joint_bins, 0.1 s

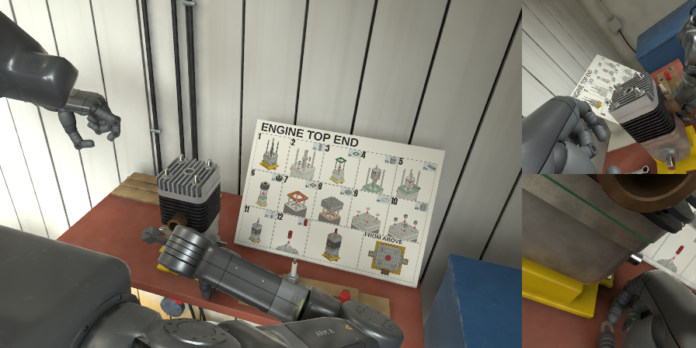R joints 62 33 -75 129 23 -107 91, 421 -101 -4, 1 0 -100, 97 -24 1, 3, tips 18 33 106, 19 59 107, 6 43 68, -10 40 61, -21 39 55. L joints 110 66 -84 108 131 -53 -36, 468 163 262, 11 -36 -93, -29 88 -38, 17, tips 17 -24 106, 17 -69 108, 6 -43 74, -10 -41 66, -22 -39 60. Torso joints 186. Base. Camera -108 -326 633, 82 23 -52, 30 -95 5

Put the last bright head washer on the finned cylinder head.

128 128 128 128 128 128 128 0 128 128 128 128 128 128 128 128 126 128 129 127 127 128 126 128 128 128 128 128 128 128 47 128 128 128 128 128 128 128 128 128 128 128 128 128 128 128 128 128 128 128
